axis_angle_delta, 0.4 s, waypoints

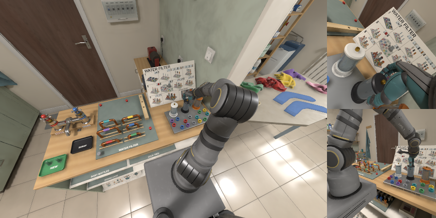R 461 -199 971, -1 -1 -100, 99 16 -1, 60, tips 13 3 105, 18 76 105, 3 76 106. Base. Head -19 51. Camera 11 134 1545, 60 -20 -78, -32 -95 0

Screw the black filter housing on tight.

position: 0.0 -0.1 -0.1; rotation: 0.00 -0.01 1.00 56.0; gripper: 6.1; thumb: 0.0 0.0 0.0; index: 0.0 0.0 0.0; middle: 0.0 0.0 0.0
